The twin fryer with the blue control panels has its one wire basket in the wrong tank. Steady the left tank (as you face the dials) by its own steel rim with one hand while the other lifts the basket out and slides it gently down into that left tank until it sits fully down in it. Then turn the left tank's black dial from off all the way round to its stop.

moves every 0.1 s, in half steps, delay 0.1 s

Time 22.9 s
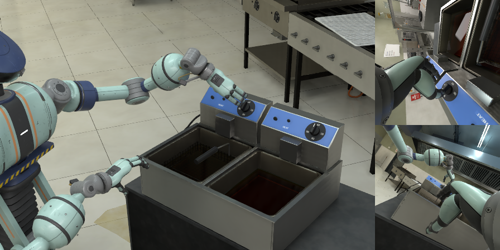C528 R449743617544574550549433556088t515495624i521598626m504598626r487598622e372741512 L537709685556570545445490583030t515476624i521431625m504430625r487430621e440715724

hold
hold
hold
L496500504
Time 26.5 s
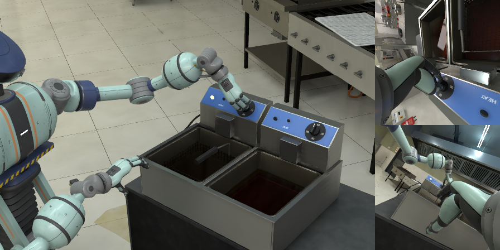C528 R449743617544574551549433556088t515495624i521598626m504598626r487598622e372741512 L544716689556570544482458589003t516462624i526443625m504444627r487449622e448708716

L492502506542552534500t506461476
L494500504542552534500t506461477i497521490
L492502506542552534500
L490502506544552532500
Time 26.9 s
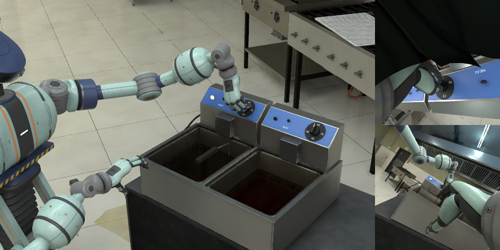C528 R449743617544574551549433556088t515495624i521598626m504598626r487598622e372741512 L544716689556570544522436574003t515463624i526444624m504444626r487449622e454701707

L490502506544550532500t507459476
L490502506544552534500
L488502507542552534500
L488502505542550532500
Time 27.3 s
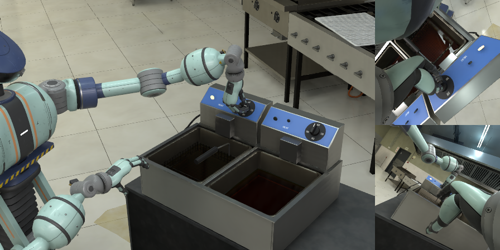C528 R449743617544574551549433556088t515495624i521598626m504598626r487598622e372741512 L544716689556570544565430530003t515463624i525444624m504445626r487449622e460691692

L488502507542552532500
L488502507542552532500
L488502507544552532500e511484433
L490500506544552532500t506458475m501514493e505484448
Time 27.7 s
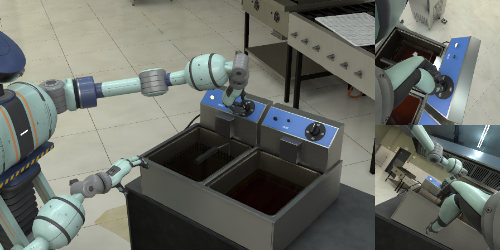C528 R449743617544574551549433556088t515495624i521598626m504598626r487598622e372741512 L544716690556571544583447481003t516463624i525444624m504446625r487449622e461688685

L492500506542552530500e506492462
L492500506542552530500e507498472
L494498504542554532500e501494480
L494498504544554532500
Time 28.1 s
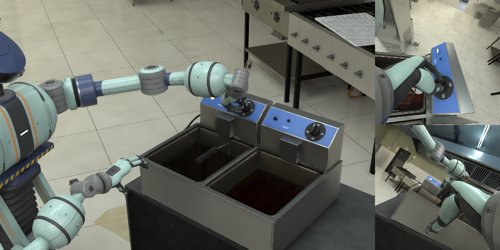C528 R449743617544574551549433556088t515495624i521598626m504598626r487598622e372741512 L544716690555570544578474443003t517464624i525444624m501447624r487449622e460686686

L496500504542554532500i495521490m504514493e502490490
L498500502542554532500e498478492
L498500502542554530500
L498500502542554532500i499522489m503511494
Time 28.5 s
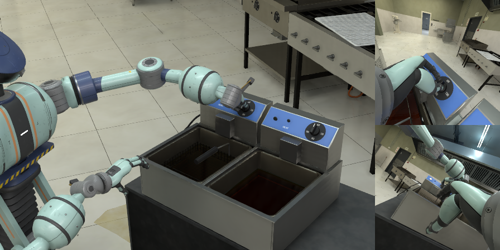C528 R449743617544574551549433556088t515495624i521598626m504598626r487598622e372742512 L544716690556570545547518413002t519462624i520441625m502449624r487449621e458680694

L498500502542552532500t502461477i500521490m503509495
L498500502542554532500t501459475i500523489
L500500500540554532500t500459475i498524488m501509496
L500500500540552530500i495524488
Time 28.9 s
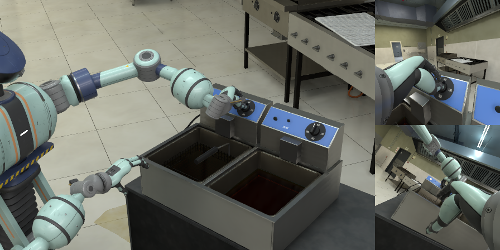C528 R449743617544574551549433556088t515495624i521598626m504598626r487598622e372741512 L544716690556570545504552415003t520462624i523441625m506447625r487449621e454677703

L500500500538550530500
L498500500529540525500t499461476i499524489
L498500500521530517500
L498500500512518509500t498465480i498522490m499510495
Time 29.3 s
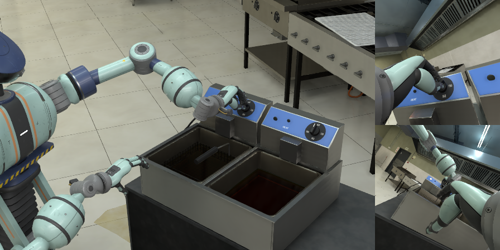C528 R449743617544574551549433556088t515495624i521598626m504598626r487598622e372741512 L544716689556570545468568434002t520461623i522441626m505447625r487449621e450674711

Lt496471485i498519492m499509496
Lt497469484i495520491m500511495
L500500498500502500500t498464480i491523489m501513494
L498500502t501462478i496525488m501515492
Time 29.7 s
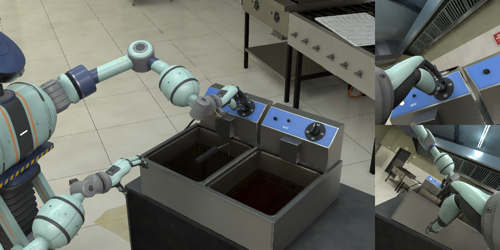C528 R449743617544574550549433556088t515495624i521598626m504598626r487598622e372741512 L544716689556570545462570439003t517461623i521441625m504445626r487449621e450674711

Lt501465481i499522489m501515492
Lt499483493i498511496m501507497
Lt499500500i498500500m502500500
Lt499500500i498499500m500499500r500499500
